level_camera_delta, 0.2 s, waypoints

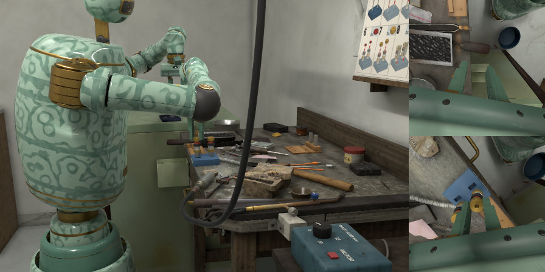R -32 287 1288, 2 100 -1, -95 2 32, 22. L -108 180 1527, -1 100 0, -100 -1 10, 32. Base. Camera 376, -1 22 98, 100 2 0

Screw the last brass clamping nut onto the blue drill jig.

R498500501500467501510 L500500500 B500500500
